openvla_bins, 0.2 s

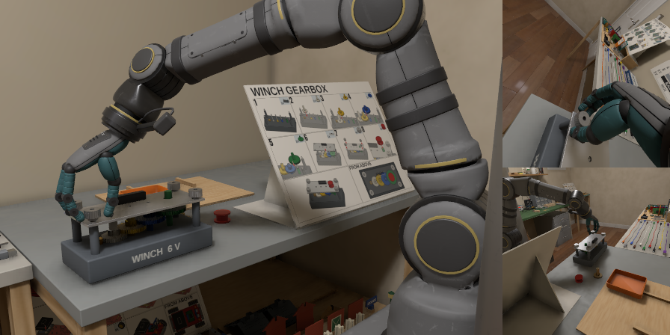R -222 61 638, 2 98 22, -93 10 -36, 26, tips 12 20 105, 20 58 105, 5 58 105. Base. Camera 290, -1 -98 -20

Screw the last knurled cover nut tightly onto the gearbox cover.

128 128 128 128 54 112 48 128 131 128 128 126 129 128 126 128 128 128 128
